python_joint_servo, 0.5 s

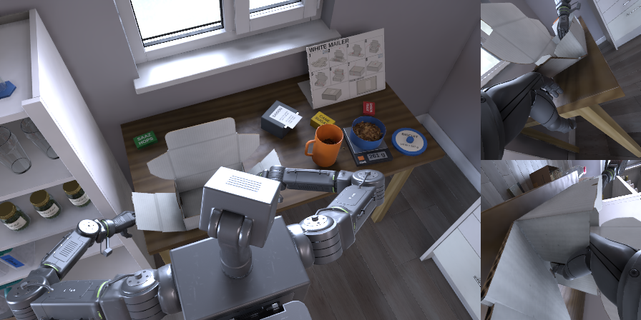R joints 48 57 -81 110 49 -28 -36, 484 -154 25, 54 -7 -84, 6 100 -4, 0, tips 12 32 104, 18 41 105, 3 42 104, -11 41 102, -24 41 92. L joints 52 70 -86 94 140 -33 -89, 449 269 22, 10 -24 -97, -38 89 -26, 55, tips 12 -5 104, 17 -73 105, 4 -73 105, -10 -74 102, -23 -75 91. Torso joints 705. Base. Camera -223 55 1261, 55 -15 -82, -31 -95 -3
right.servo_j([0.834, 0.997, -1.406, 1.918, 0.863, -0.481, -0.630])
right.gripper.move(0.000)
right.move_thumb(0.012, 0.032, 0.104)
right.move_index(0.018, 0.041, 0.105)
right.move_middle(0.003, 0.042, 0.104)
right.move_ring(-0.011, 0.041, 0.102)
right.move_little(-0.024, 0.041, 0.092)
left.servo_j([0.899, 1.227, -1.498, 1.635, 2.443, -0.575, -1.558])
left.gripper.move(0.055)
left.move_thumb(0.012, -0.005, 0.104)
left.move_index(0.017, -0.073, 0.105)
left.move_middle(0.004, -0.073, 0.105)
left.move_ring(-0.010, -0.074, 0.102)
left.move_little(-0.023, -0.075, 0.091)
torso.move(0.705)
base.move(0.000, 0.000, 0.000)

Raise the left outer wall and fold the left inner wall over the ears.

right.servo_j([0.837, 0.993, -1.412, 1.906, 0.877, -0.478, -0.638])
right.move_thumb(0.021, 0.062, 0.088)
right.move_index(0.015, 0.022, 0.095)
right.move_middle(0.004, 0.038, 0.102)
right.move_ring(-0.010, 0.038, 0.101)
right.move_little(-0.025, 0.038, 0.091)
left.servo_j([1.291, 1.194, -1.704, 1.842, 1.977, -0.688, -0.974])
left.gripper.move(0.056)
left.move_index(0.017, -0.072, 0.105)
left.move_little(-0.023, -0.076, 0.091)
